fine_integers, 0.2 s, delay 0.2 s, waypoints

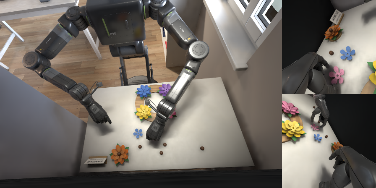R 491 -134 105, 0 0 -100, 78 63 0, 46, tips 15 5 124, 15 89 126, 6 43 74, -10 40 66, -21 39 59. L 591 134 43, 0 1 -100, -77 64 1, 32, tips 15 -15 124, 15 -79 126, 6 -43 75, -10 -40 66, -21 -39 59. Base. Camera 786 154 868, -49 -8 -87, 4 99 -12
49108,-13386,10532,13525,28324,42,4611,1494,495,12449,1477,8863,12566,641,4348,7401,-972,3992,6617,-2114,3940,5909,59056,13355,4305,-13301,28433,121,3156,1456,-1472,12415,1455,-7939,12552,645,-4318,7456,-980,-4019,6598,-2107,-3925,5928,0,0,0

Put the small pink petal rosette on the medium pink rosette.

49115,-13368,10526,13527,28325,50,4611,1497,522,12448,1479,8946,12562,642,4352,7387,-976,3996,6561,-2134,3983,5864,59064,13346,1791,-13252,28491,105,3118,1465,-1466,12416,1457,-7956,12554,648,-4321,7328,-984,-4019,6538,-2115,-3923,5781,-26,-40,1
